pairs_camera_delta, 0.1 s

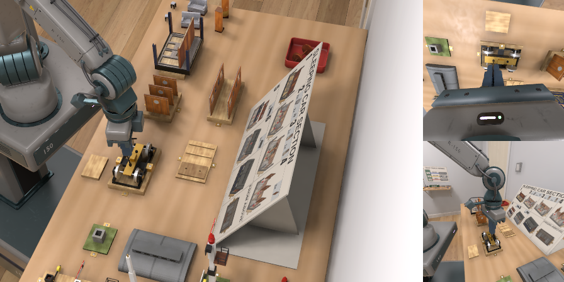R -188 17 1393, 2 64 77, 8 -77 63, 2. Camera 1190, -1 -64 -77

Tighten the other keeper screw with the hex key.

position x=+0 y=+1 z=+1 rotation rx=+0.7 ry=+17.8 rz=+21.0 grip=-2
